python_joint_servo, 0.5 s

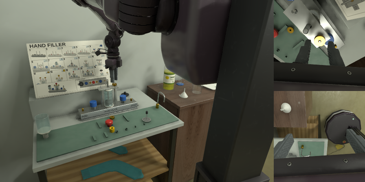R joints 152 58 -147 115 -78 26 -151, 420 -332 362, -1 0 -100, -96 -26 1, 110. L joints 107 26 -133 81 -57 20 -160, 562 204 196, 0 0 -100, 82 -58 0, 34. Torso joints 843. Camera -404 382 531, 88 -28 -39, -31 -95 1
right.servo_j([2.659, 1.009, -2.570, 2.011, -1.361, 0.453, -2.630])
right.gripper.move(0.110)
left.servo_j([1.875, 0.460, -2.316, 1.417, -1.003, 0.352, -2.796])
left.gripper.move(0.034)
torso.move(0.843)

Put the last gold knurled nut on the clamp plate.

left.servo_j([1.852, 0.581, -2.150, 1.505, -1.165, 0.254, -2.059])
left.gripper.move(0.040)
